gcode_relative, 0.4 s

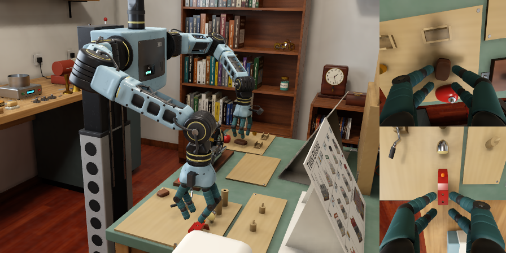R 492 -473 894, -1 0 -100, 100 0 -1, 22, tips 18 -19 131, 19 19 131, -19 19 131, -19 -19 131. L 378 309 855, 0 0 -100, -14 -99 0, 32, tips 19 24 131, 19 -24 131, -19 -25 131, -19 25 131. Base. Camera 803 -1242 1370, -38 88 -29, 91 40 2

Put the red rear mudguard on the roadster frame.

T1 G91 G1 X0.8 Y-1.0 Z-11.7 A0.0 B0.0 C0.0 S30.8
T1 M100 (thumb) 1.0 -5.0 0.0
T1 M100 (index) 0.0 4.3 -0.6
T1 M100 (middle) 0.0 4.9 0.0
T1 M100 (ring) 0.0 -3.7 -0.1
T2 G91 G1 X0.0 Y0.0 Z0.0 A0.0 B0.0 C0.0 S32.7
